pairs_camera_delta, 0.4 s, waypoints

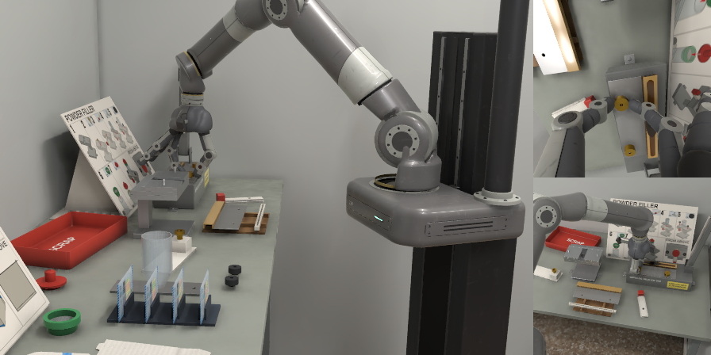R -208 -23 1872, -7 97 23, -97 -12 23, 22, tips 0 -24 176, 30 124 157, 0 21 178, -30 124 157. Base. Camera 493, 2 -98 -22

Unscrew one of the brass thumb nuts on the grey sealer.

position x=+0 y=+1 z=+1 rotation rx=+0.6 ry=-36.9 rz=-8.4 grip=-16 thumb thumb_x=+0 thumb_y=+6 thumb_z=-2 index index_x=+0 index_y=-5 index_z=+3 middle middle_x=+0 middle_y=-8 middle_z=-3 ring ring_x=+0 ring_y=-4 ring_z=+3 | base forward=+0 left=+0 turn_left=+0.0
